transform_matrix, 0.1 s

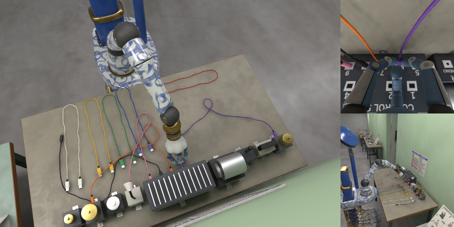R 684 93 47, 58 -1 -82, 42 86 29, 13, tips 0 -7 146, 10 13 142, 18 -11 95. Base. Camera 866 -42 1086, -37 16 -92, 34 94 2
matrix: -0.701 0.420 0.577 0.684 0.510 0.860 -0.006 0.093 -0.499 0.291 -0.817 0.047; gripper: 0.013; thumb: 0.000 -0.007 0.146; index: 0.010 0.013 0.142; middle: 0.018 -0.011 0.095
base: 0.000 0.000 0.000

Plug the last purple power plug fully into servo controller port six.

matrix: -0.700 0.418 0.580 0.687 0.509 0.860 -0.005 0.094 -0.501 0.292 -0.815 0.048; gripper: 0.000; thumb: 0.000 0.006 0.138; index: -0.002 -0.004 0.132; middle: 0.018 -0.011 0.096
